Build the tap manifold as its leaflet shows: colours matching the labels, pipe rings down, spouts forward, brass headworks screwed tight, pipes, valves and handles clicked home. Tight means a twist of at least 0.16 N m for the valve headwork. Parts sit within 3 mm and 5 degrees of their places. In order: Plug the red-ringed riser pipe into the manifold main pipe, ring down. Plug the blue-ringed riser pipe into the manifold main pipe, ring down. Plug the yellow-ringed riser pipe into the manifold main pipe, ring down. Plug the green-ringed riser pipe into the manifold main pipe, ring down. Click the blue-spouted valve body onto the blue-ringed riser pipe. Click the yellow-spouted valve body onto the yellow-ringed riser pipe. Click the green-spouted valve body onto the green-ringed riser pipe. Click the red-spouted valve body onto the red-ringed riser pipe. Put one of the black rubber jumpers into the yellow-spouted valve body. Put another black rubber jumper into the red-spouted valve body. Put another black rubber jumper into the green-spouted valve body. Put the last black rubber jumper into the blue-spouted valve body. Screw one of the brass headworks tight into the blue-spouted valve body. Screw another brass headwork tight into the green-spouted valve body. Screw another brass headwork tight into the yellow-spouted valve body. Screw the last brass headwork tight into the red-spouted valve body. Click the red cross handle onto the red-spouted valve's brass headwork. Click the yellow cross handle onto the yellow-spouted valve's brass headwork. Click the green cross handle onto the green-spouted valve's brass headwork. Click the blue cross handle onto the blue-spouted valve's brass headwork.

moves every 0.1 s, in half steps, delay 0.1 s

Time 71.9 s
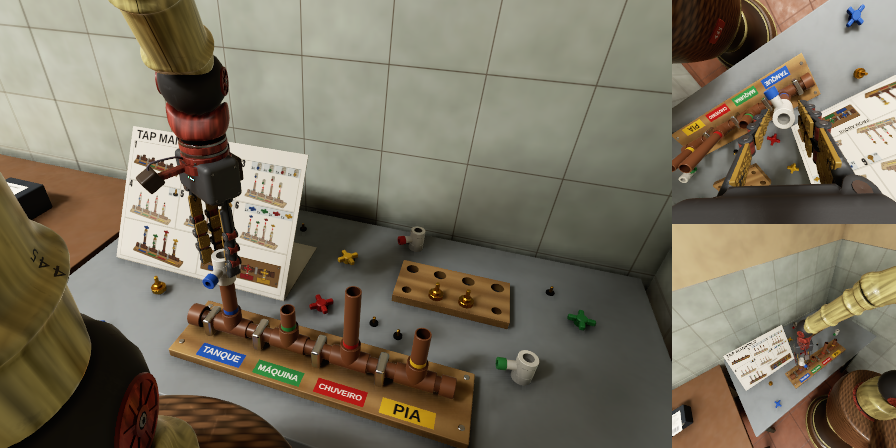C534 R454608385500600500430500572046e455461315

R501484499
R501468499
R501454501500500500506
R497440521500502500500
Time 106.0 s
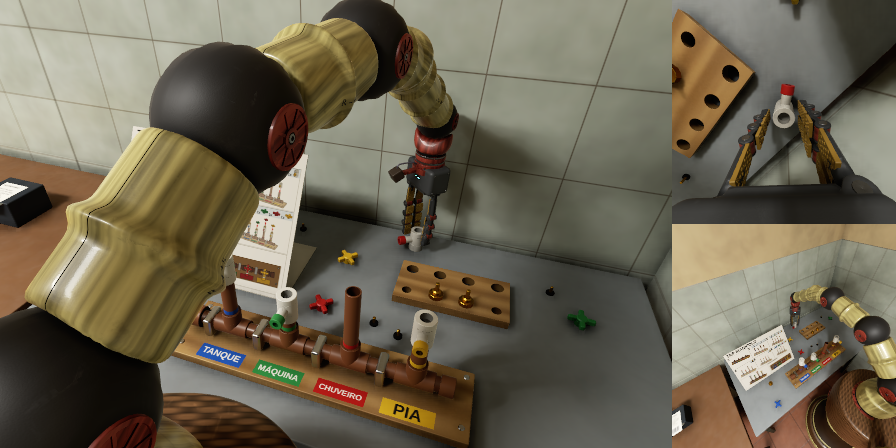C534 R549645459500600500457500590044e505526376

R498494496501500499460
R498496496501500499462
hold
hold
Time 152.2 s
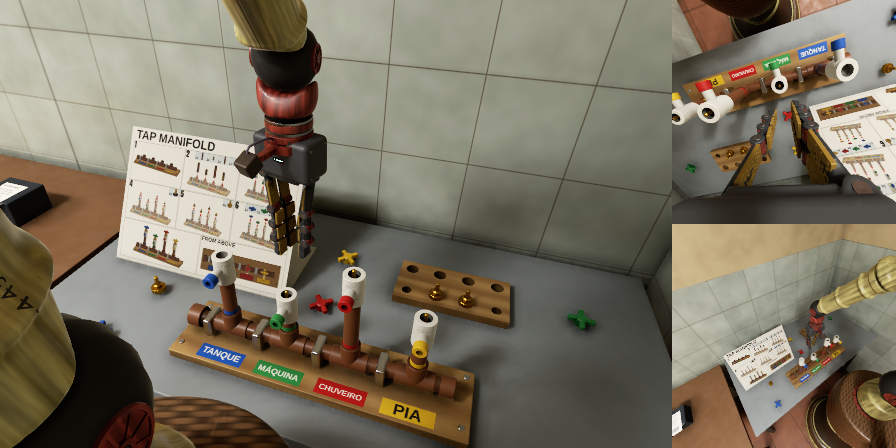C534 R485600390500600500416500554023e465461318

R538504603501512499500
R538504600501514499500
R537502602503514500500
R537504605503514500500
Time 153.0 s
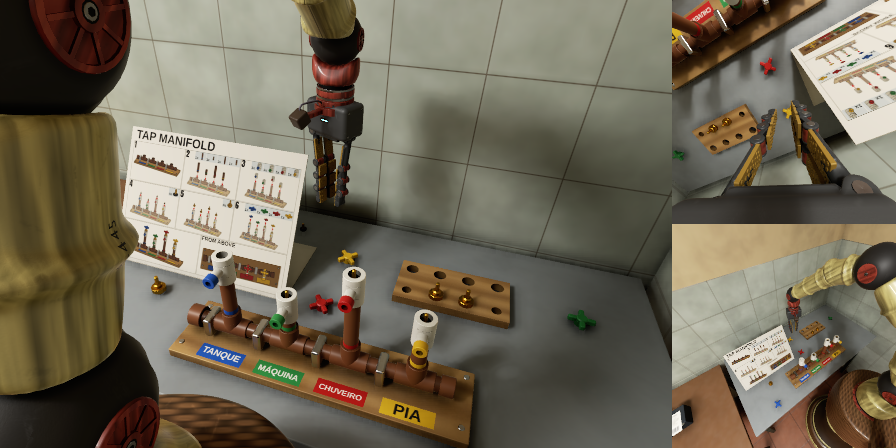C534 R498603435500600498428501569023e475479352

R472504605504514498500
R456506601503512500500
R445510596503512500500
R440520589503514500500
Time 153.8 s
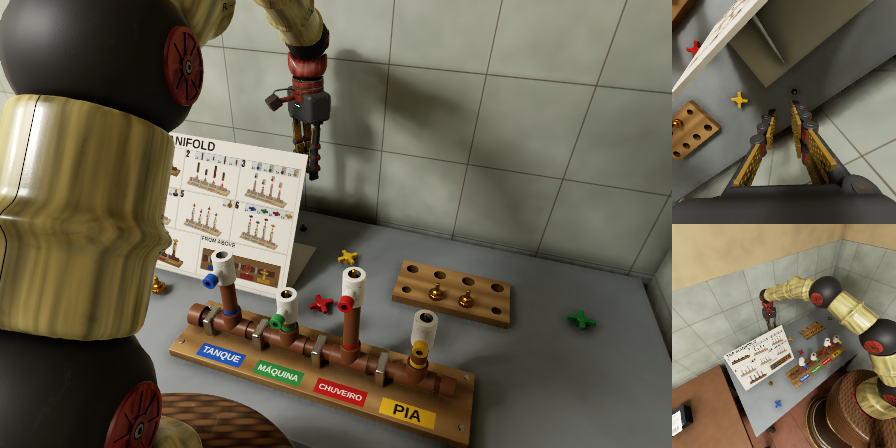C534 R482616473500600499443501582023e469505378

R492604506503508500500
R496596502503506500500
R499578499
R499558499
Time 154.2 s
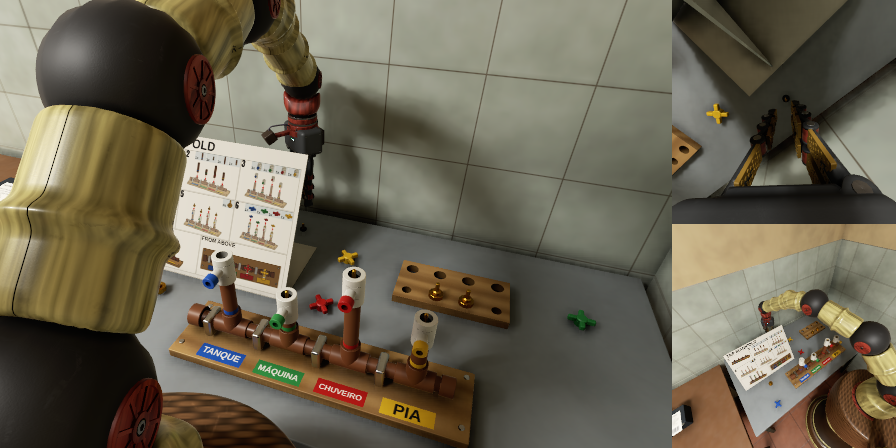C534 R480637475500600499448501585023e469517384

R500532497
R498516496
R500502497
hold
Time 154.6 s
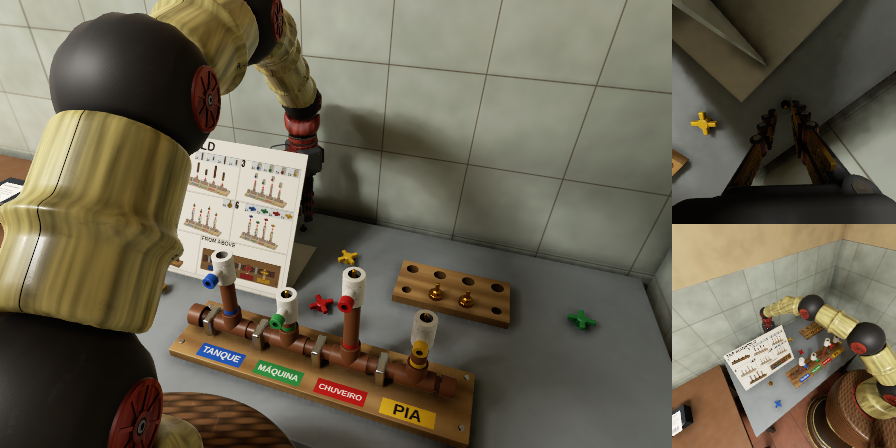C534 R480644475500600500448500585023e469520385

hold
hold
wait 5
R500502497
R500510500
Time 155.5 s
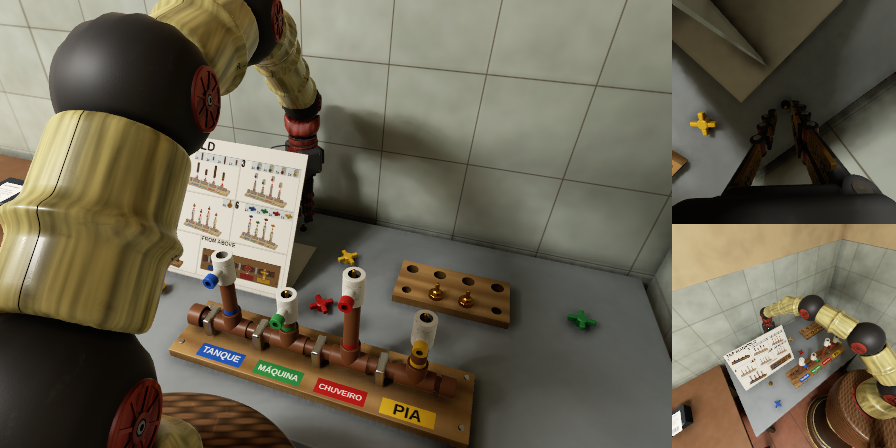C534 R480644475500600500447500585023e469520385

R500520503
R500526503
R500524500
R500512500
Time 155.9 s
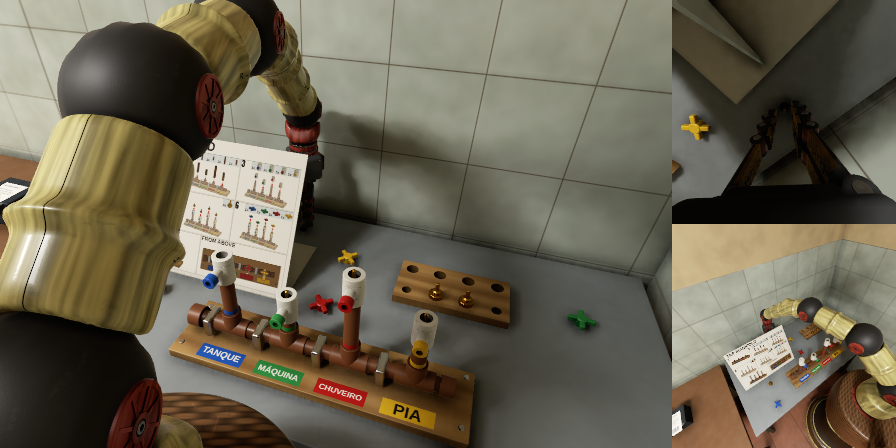C534 R480650476500600500447500585023e469524386

R500502497
hold
hold
R500498497500500500477
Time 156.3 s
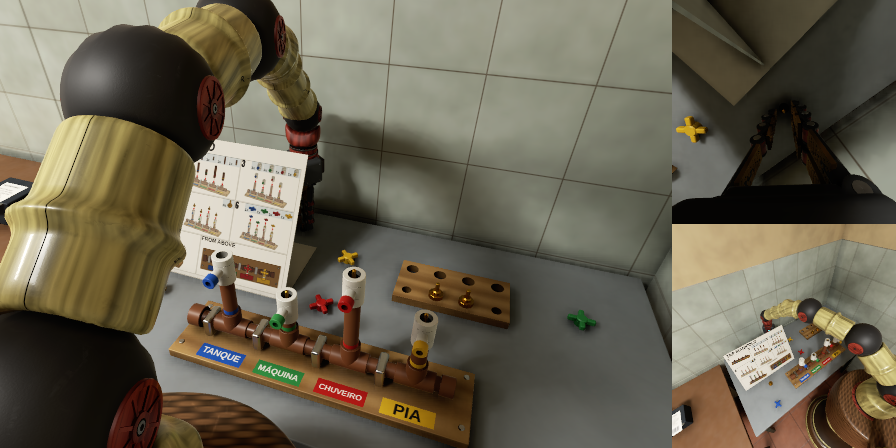C534 R480650476500600500447500585023e469525387

hold
hold
hold
hold
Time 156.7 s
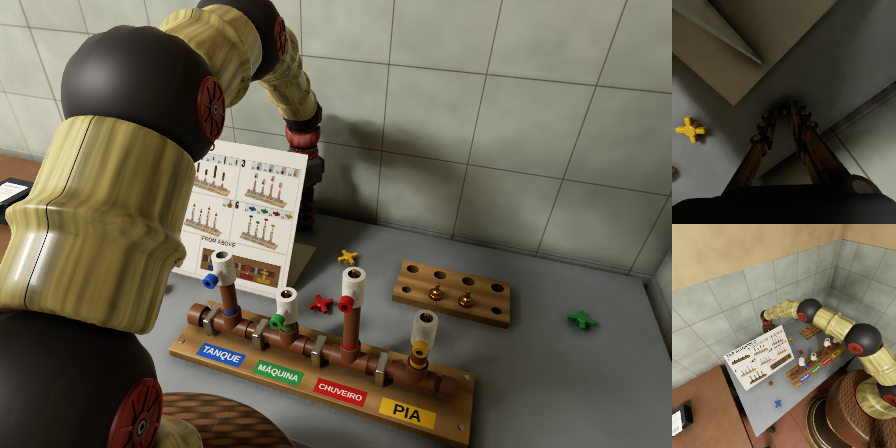C534 R480650476500600500447500585021e469525387

hold
hold
hold
hold
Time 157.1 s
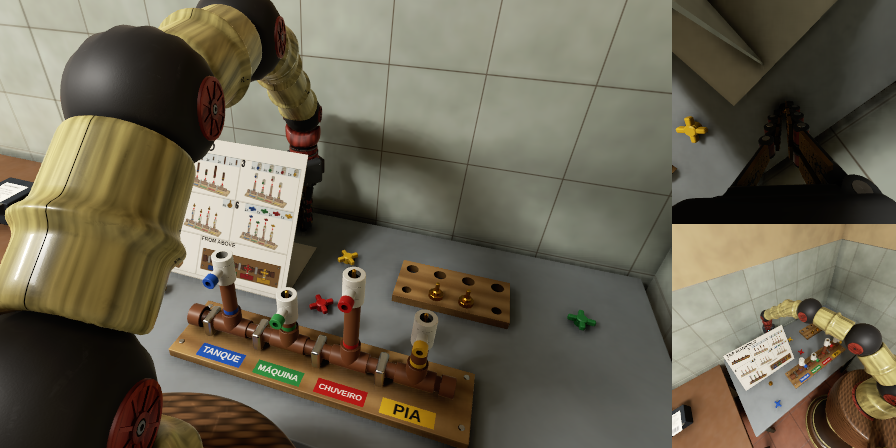C534 R480650476500600500447500585004e469525387

hold
hold
hold
hold
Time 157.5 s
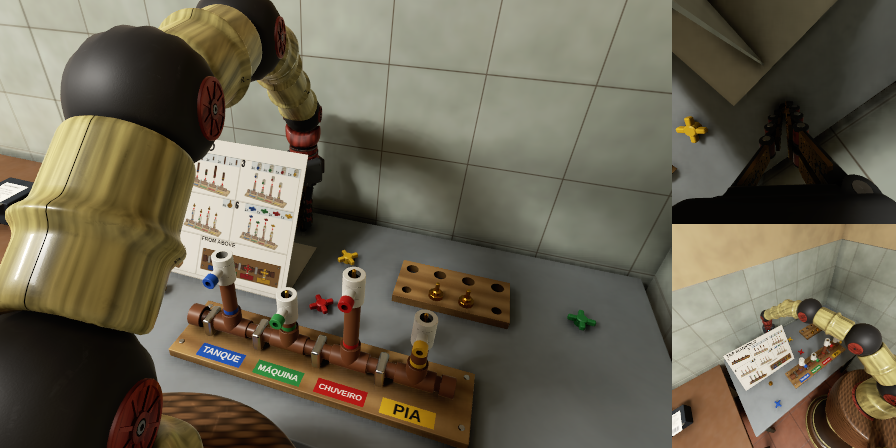C534 R480650476500600500447500585004e469525387

hold
hold
hold
R498494496
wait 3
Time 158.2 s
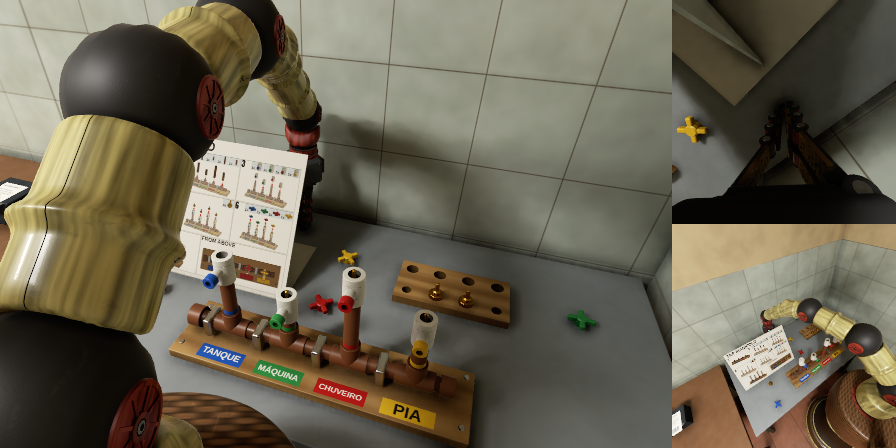C534 R480650476500600500447500585004e469525386

hold
R499492499
R500482497
R500462497
R500444497
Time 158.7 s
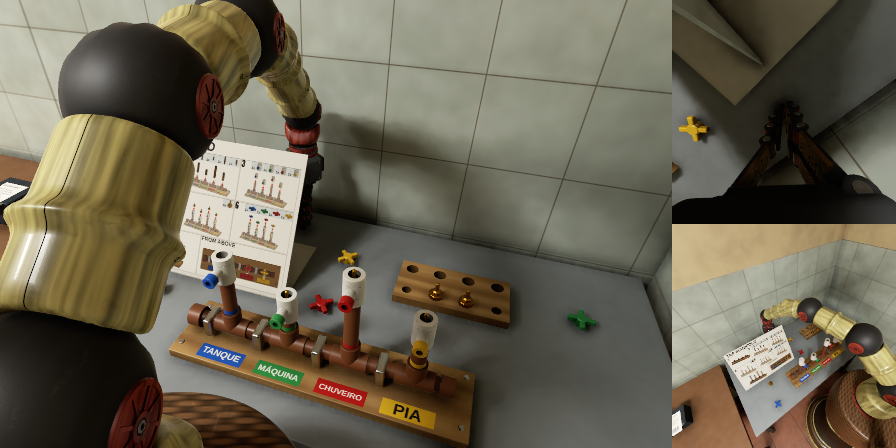C534 R480647476500600500447500585004e469522386

R500418500500498500500
R500402497500496500500
R500388497500494500500
R498382496499494501500
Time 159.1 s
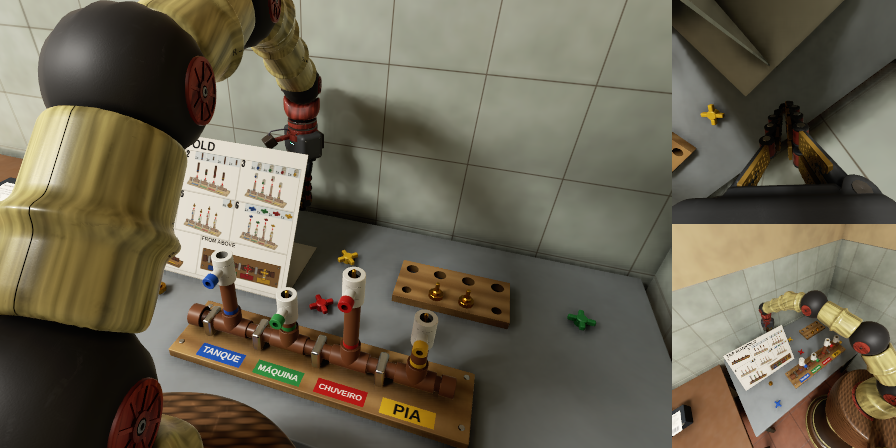C534 R480629475500600501445499584004e468511381

R498382496497492500500
R498386493497492500500
R498396490499494499500
R497402486500494500500
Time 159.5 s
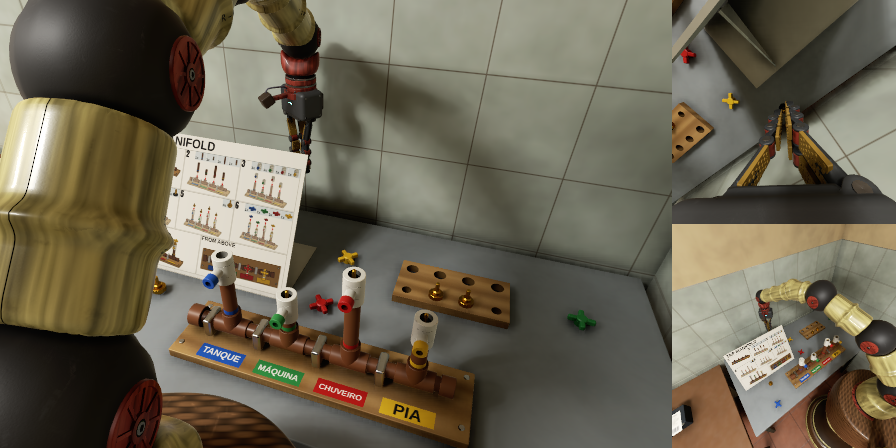C534 R480606474500600500441500581004e468500376

R492414471500494500500
R488422457499494501500
R485422443499494501500
R482418434497494500500
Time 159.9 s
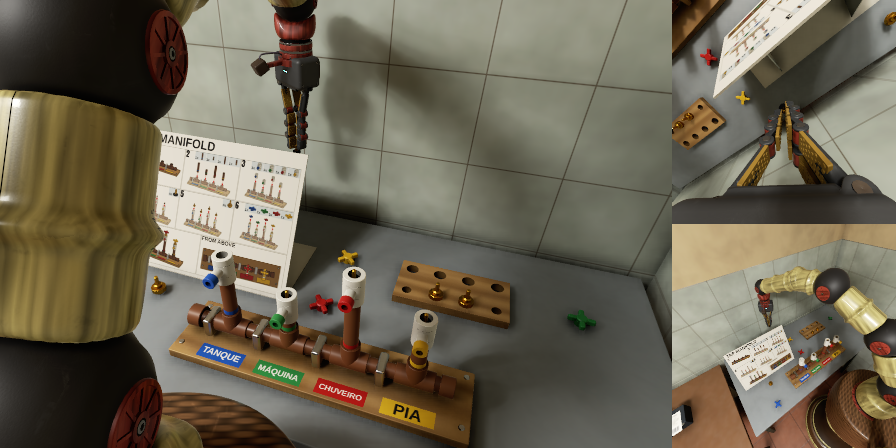C534 R478590467500600501438499578004e466487366

R480416427499492499500
R477424422499492499500
R473452408499492501500
R470482397499494501500
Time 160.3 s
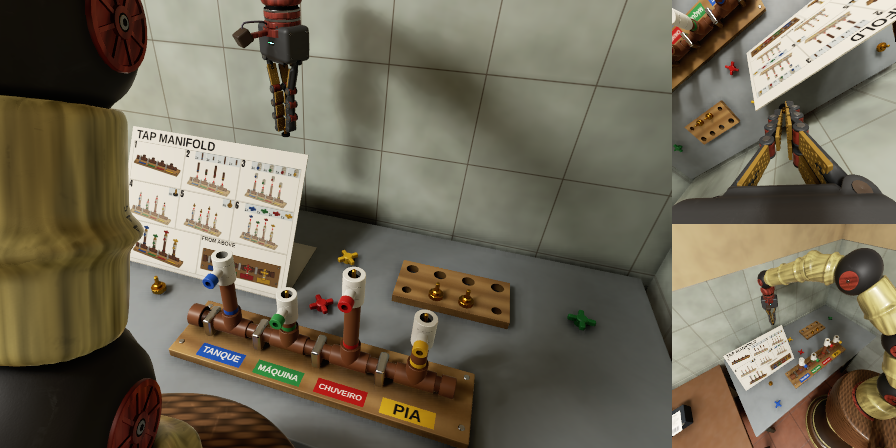C534 R473576451500600501434499575004e463473350

R470508391497494500500
R470516391497492500500
R470524391497492500500
R470524391499492501500
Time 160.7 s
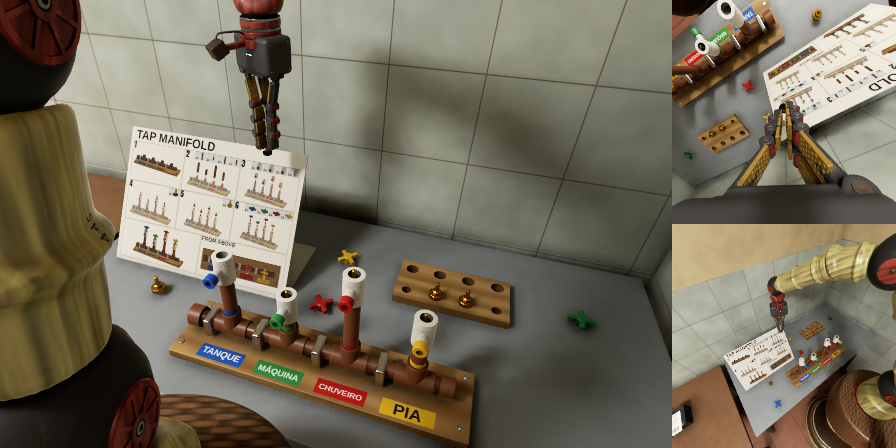C534 R467579428500600501430500571004e460464333

R470526391499492501500
R471526392499492501500
R473526394497494500500
R473526394497494500500
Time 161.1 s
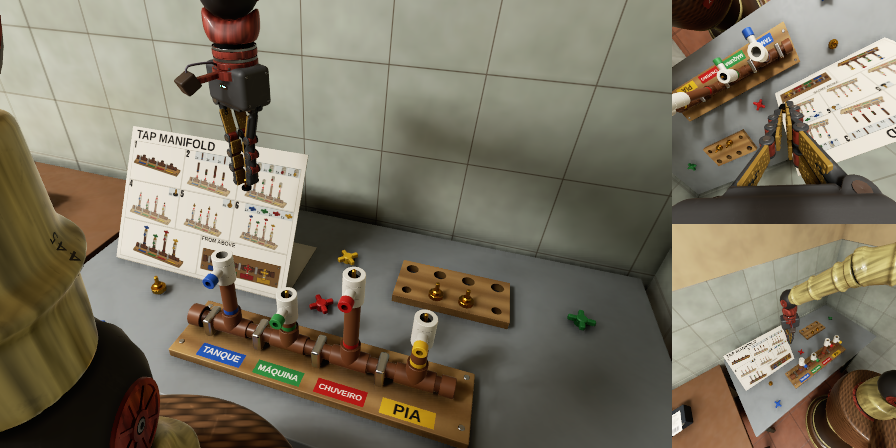C534 R461585406500600501426500567004e457459318

R475526403
R478526415499498501500
R486530444
R495532471
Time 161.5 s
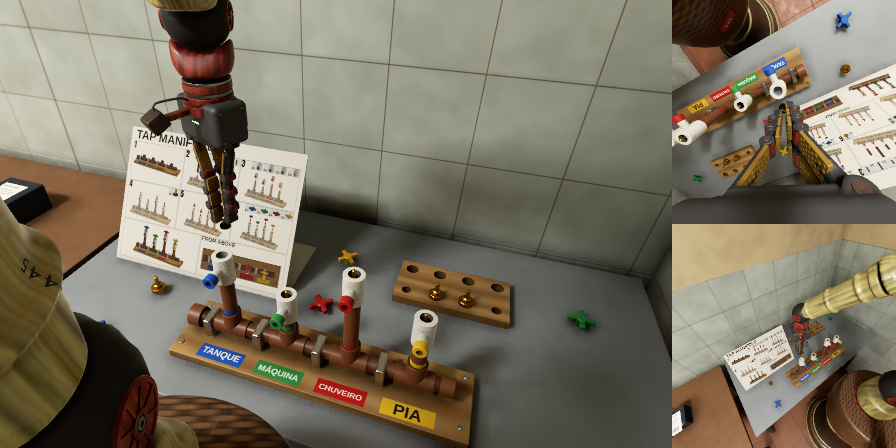C534 R456592389500600500425500566004e456457307

R500526492
R501514499500500500500
hold
hold
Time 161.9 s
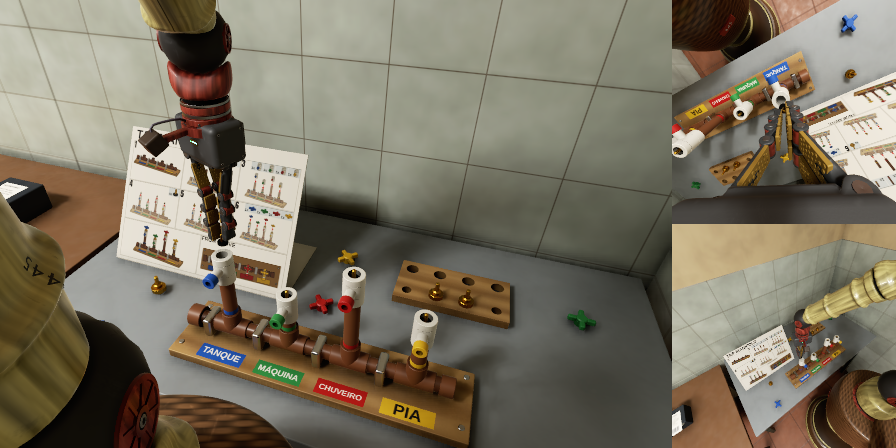C534 R456596389500600500425500566004e456458309

R503496497
hold
hold
R501498499
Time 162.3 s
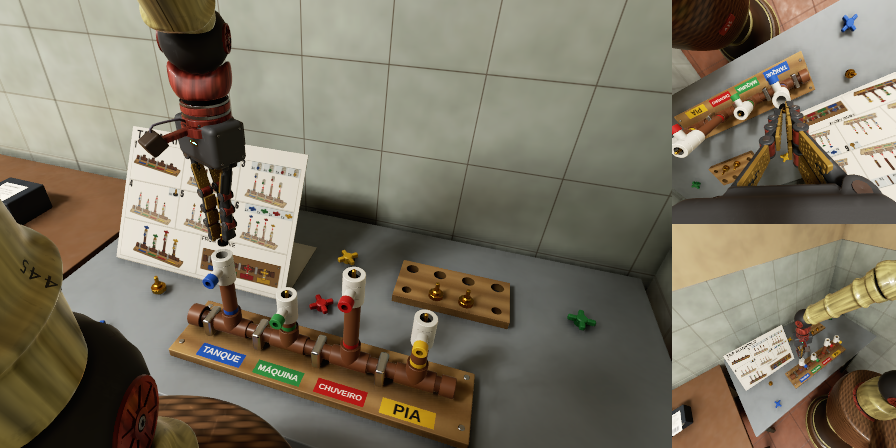C534 R456596389500600500425500566004e456458309

hold
R503498497
hold
hold
hold
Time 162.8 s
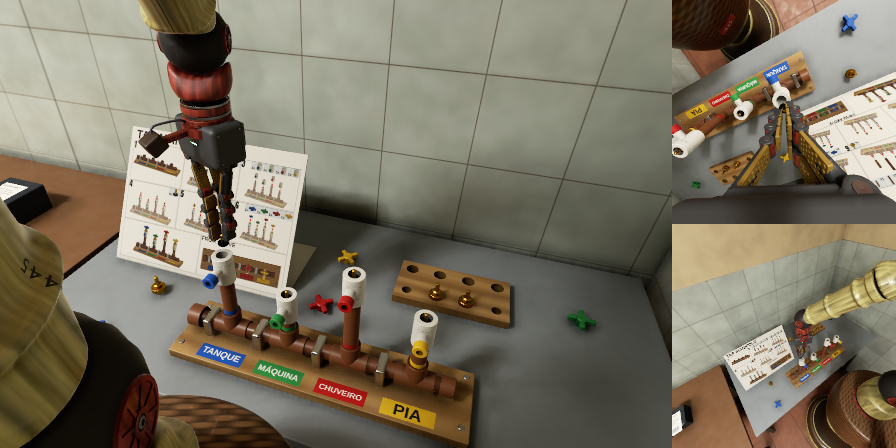C534 R456596388500600500425500566004e456458309

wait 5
R501498496
R501502493
R498504490
R498504487
R500502489
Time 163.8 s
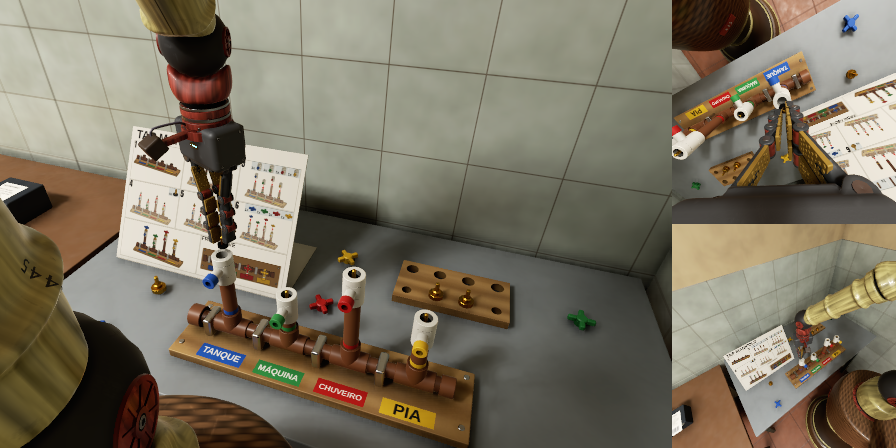C534 R455597387500600500425500566004e456458309

R500504492
R500506494
R501508496
R503510497
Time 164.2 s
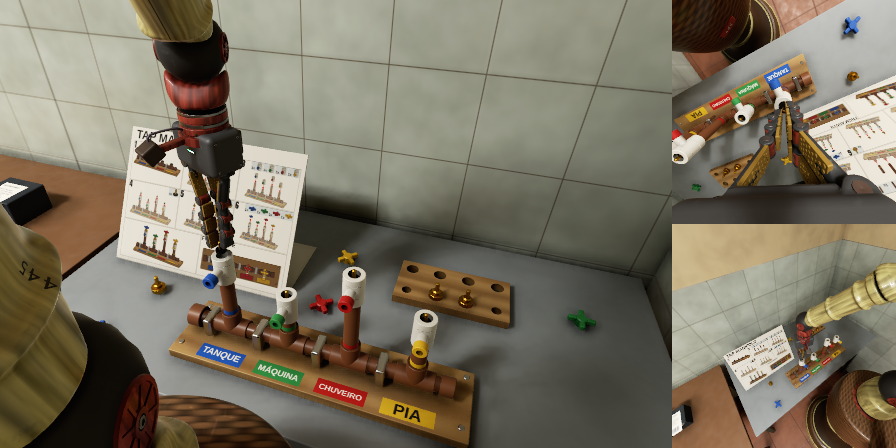C534 R455598386500600500425500566004e456459309

R501510499
R500510497
R500508497
R503508497
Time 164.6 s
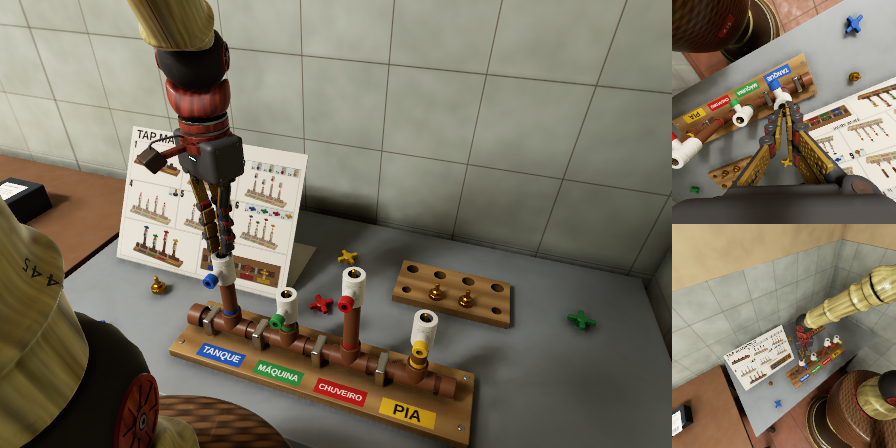C534 R455601386500600500425500566004e456459311

R503506497
hold
hold
R501498499500500500517
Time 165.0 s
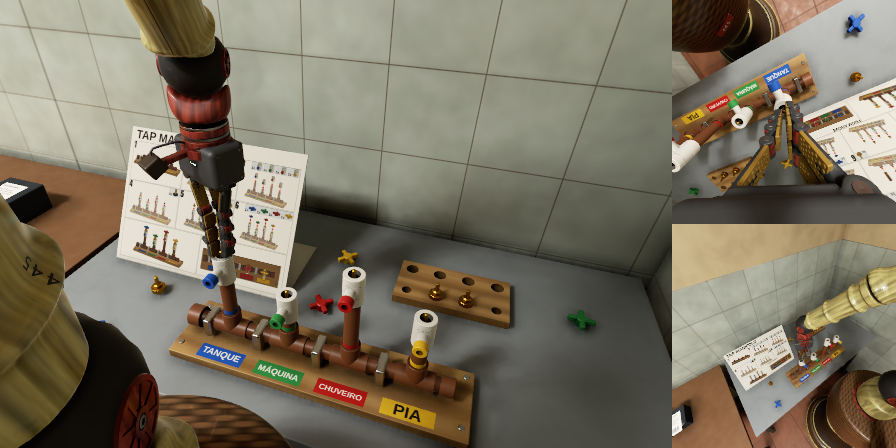C534 R455602386500600500425500566004e456460311

hold
hold
hold
hold
hold
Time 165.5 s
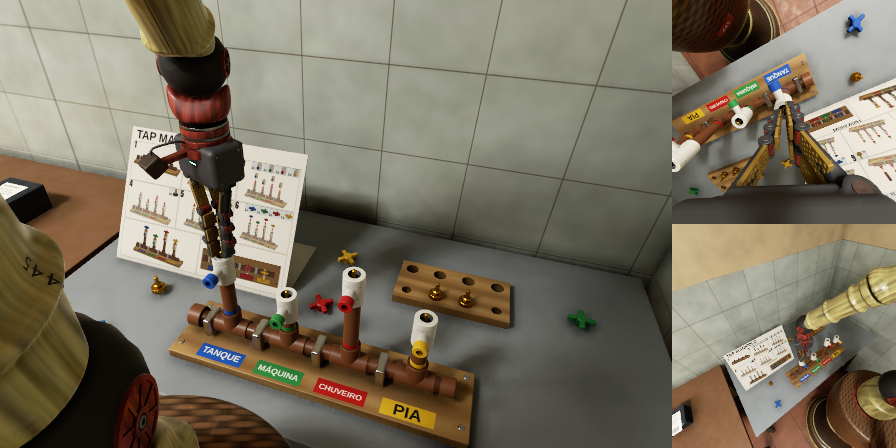C534 R455602386500600500425500566012e456460311

hold
hold
hold
hold
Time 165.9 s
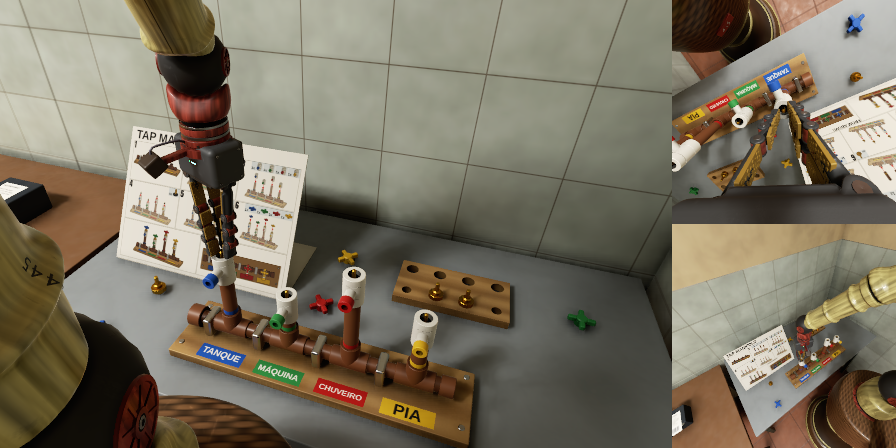C534 R455602386500600500425500566021e456460312

R501496499
R501488499500500500525
R500468500
R500448506500498500500
R497432524500492500500
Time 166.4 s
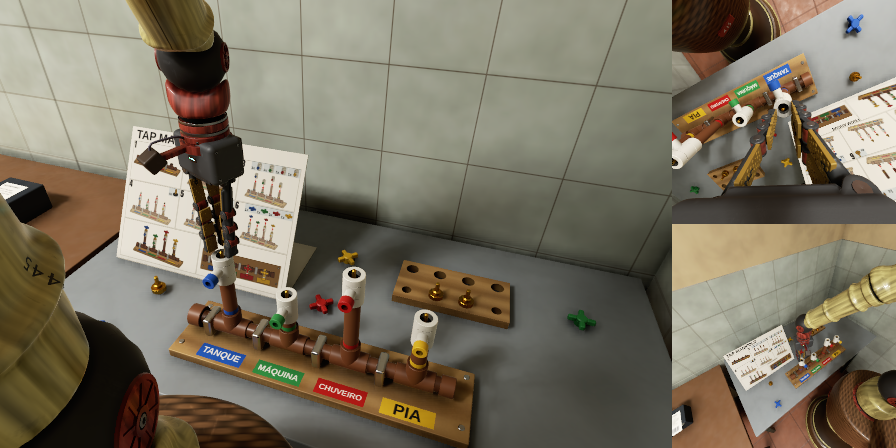C534 R455598387500600500425500566024e456458308

R492430550500484500500
R486440577500476500500
R483458596499472501500
R482474606499470501500
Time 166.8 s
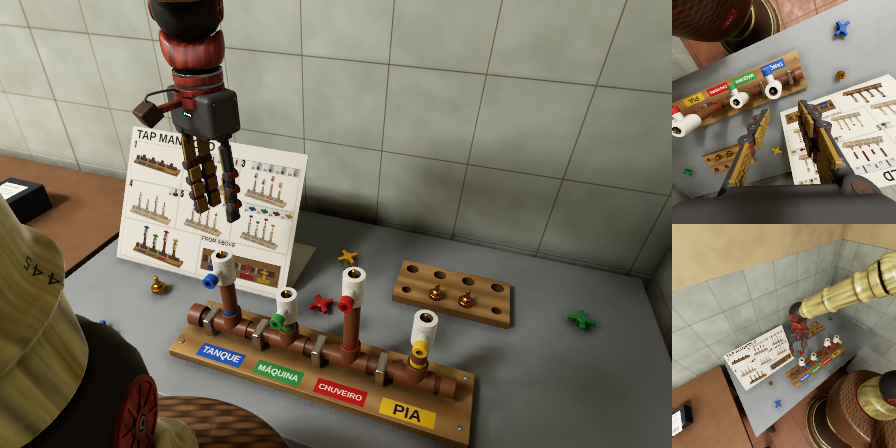C534 R453585398500600500417500556048e455458314

R482484608500468500500
R480486607503466500500
R479486606501466501500
R480486604501468501500
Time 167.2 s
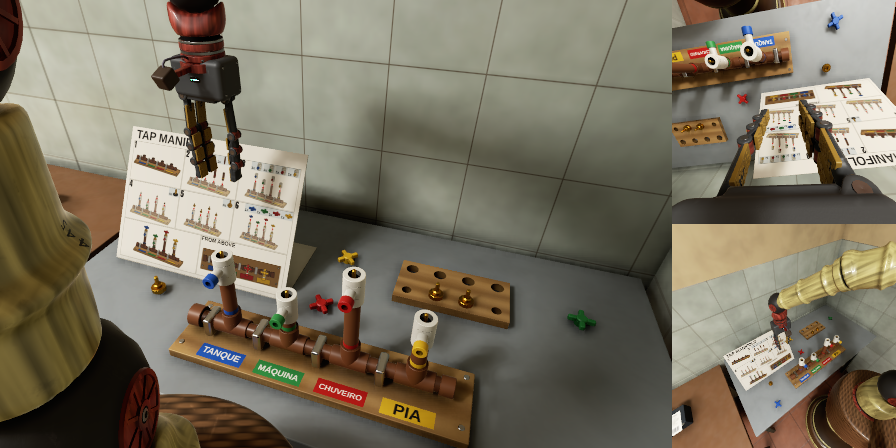C534 R448582421500600499406501535048e453463332

R480488607501468501500
R482488608504468501500
R482490608503468500500
R482488606503468500500
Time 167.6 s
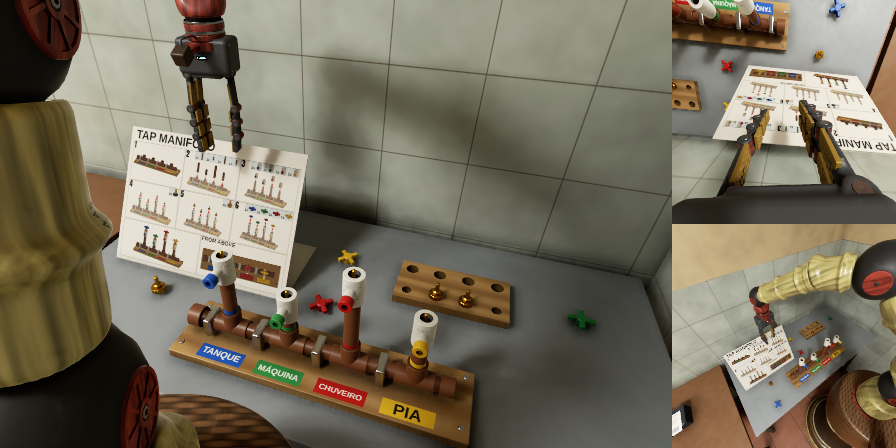C534 R444580444500600499401500512048e451472349

R480490604501468501500
R482490603503470503500
R483494596503472500500
R486502583503474500500
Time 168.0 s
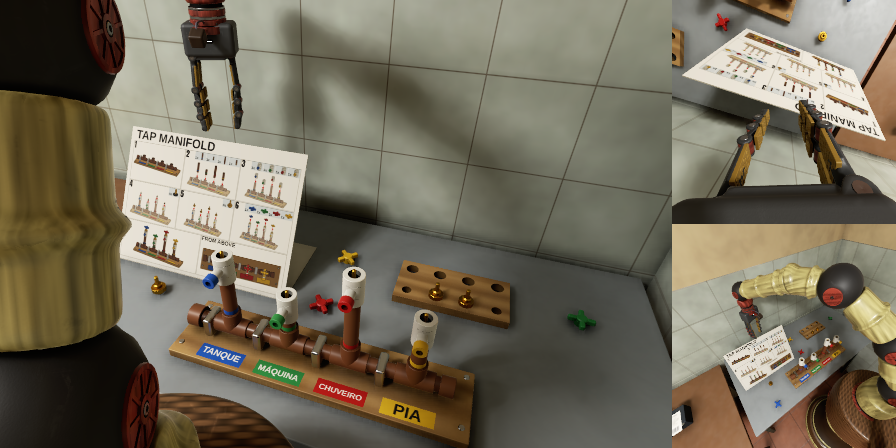C534 R439578466500600499400500490048e448486366

R489516568503476500500
R494538548503478503500
R496560534501478501500
R497580530503474500500
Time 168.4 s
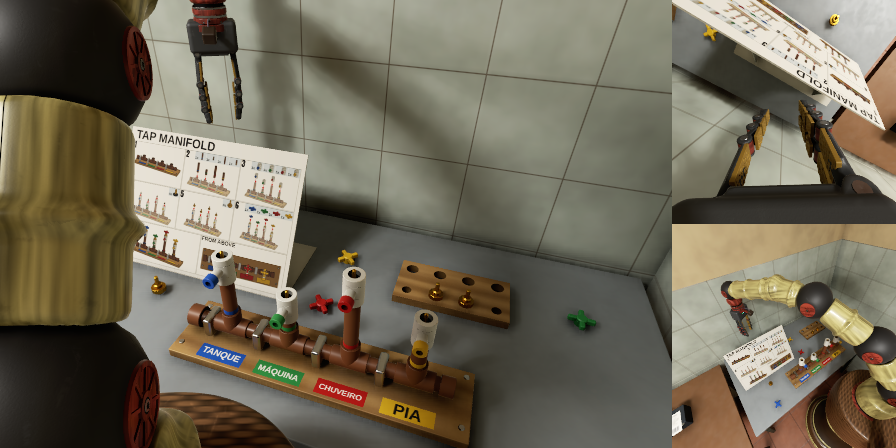C534 R437584479500600499404500473048e447498377

R494590533503472500500
R494594533501476501500
R496588531501482501500
R498572523503490500500
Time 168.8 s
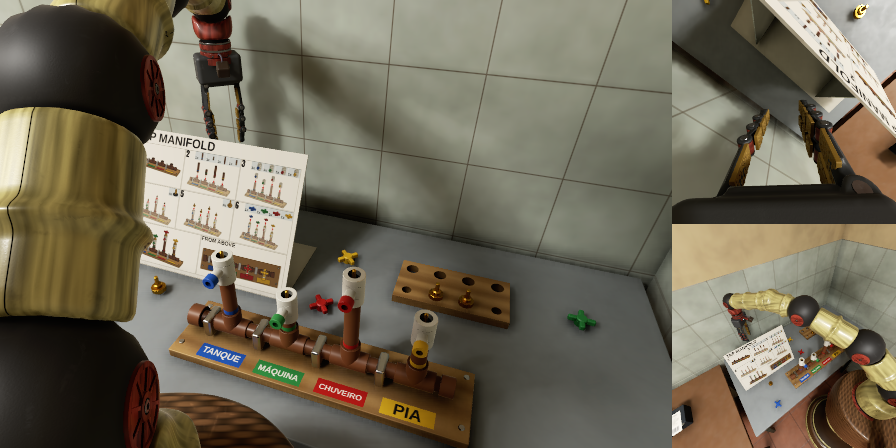C534 R435603487500600499410500456048e446513385

R499552516503496500500
R500528508
R501512501
R501502499
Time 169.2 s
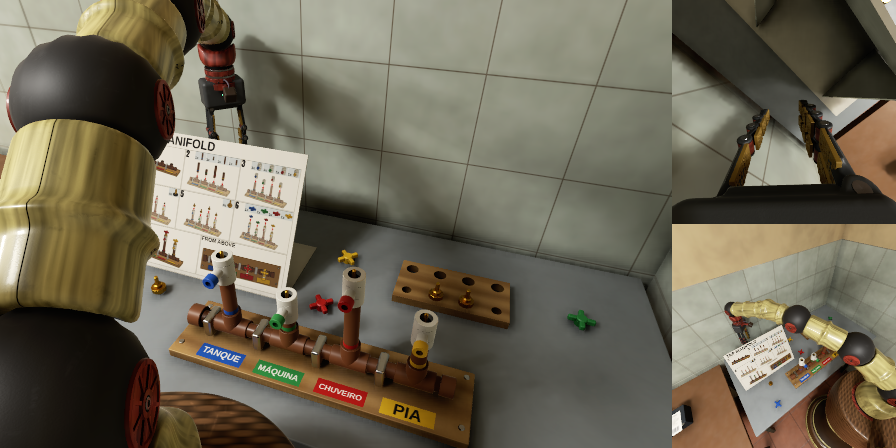C534 R435613490500600499411500453048e445520388

hold
hold
hold
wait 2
R504494496
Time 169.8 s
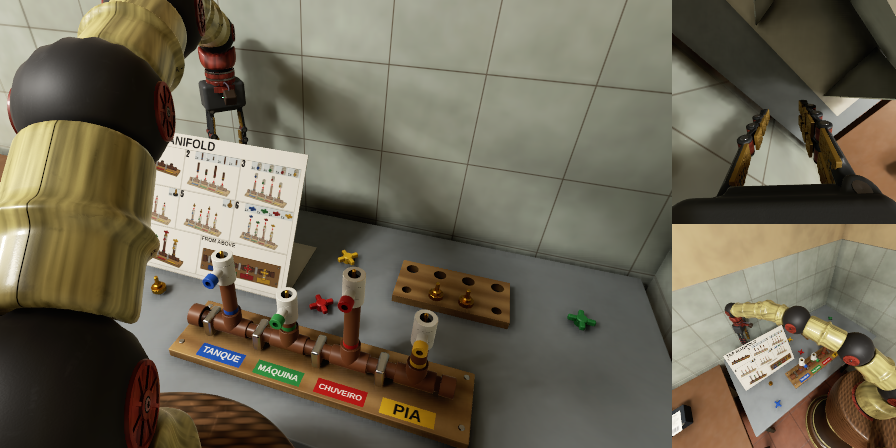C534 R434614491500600500411500454048e445520388

hold
R503494494
hold
hold
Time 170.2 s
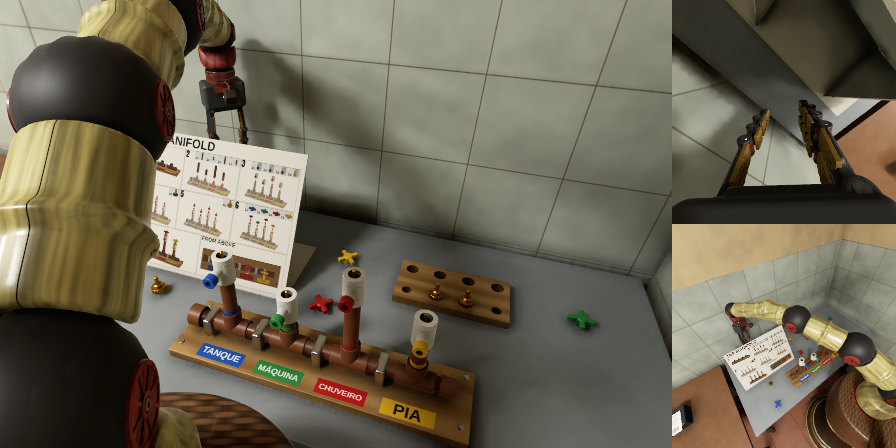C534 R435613490500600500411500454048e445519388

hold
B501503500
B505513500
B511528500
B516541500
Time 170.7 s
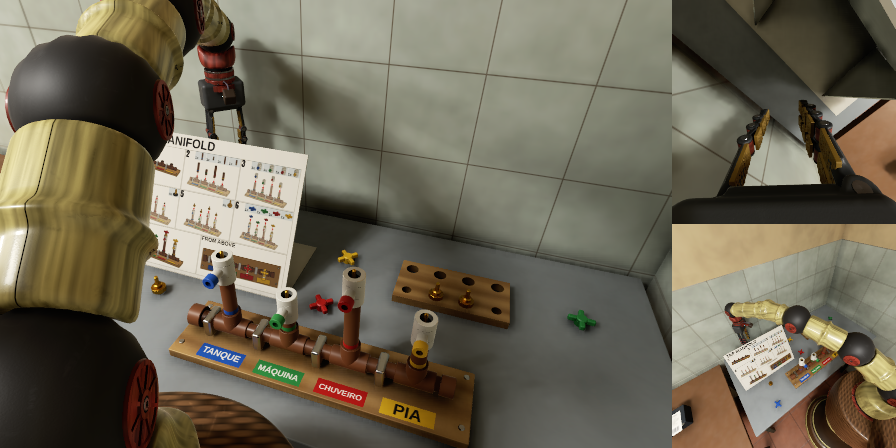C534 R432613491500600500411500454048e440520390

B519550500
B521555500
B521556500
B519550500
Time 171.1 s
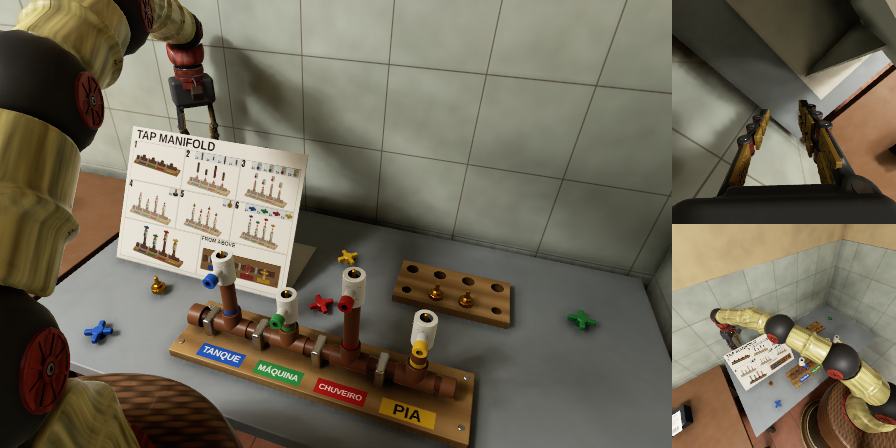C534 R410614499500600500411500454048e418520397

B515540500
B510527500
B505513500
hold
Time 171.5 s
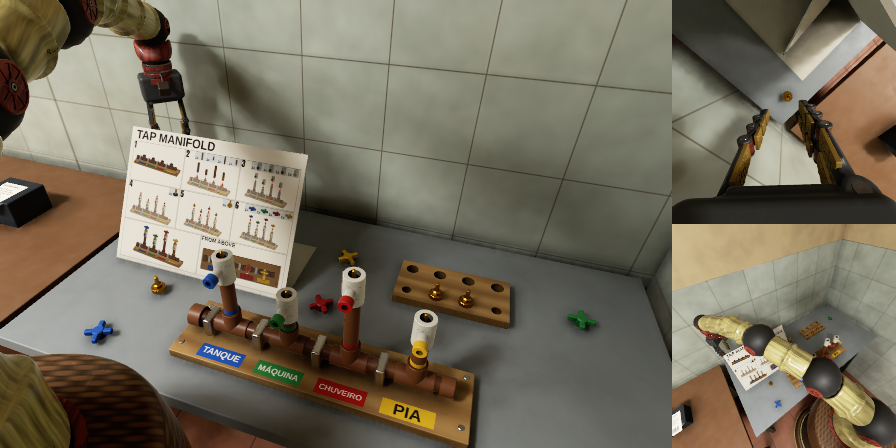C534 R395614503501600500411500454048e406519400

hold
hold
hold
R497502497
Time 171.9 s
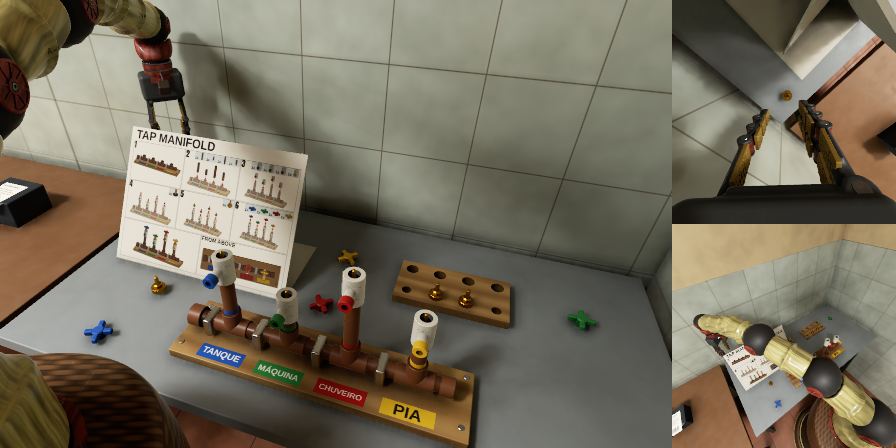C534 R396613503500600500411500454048e406519401

R503506497
R505518494
R504532496
R501552496
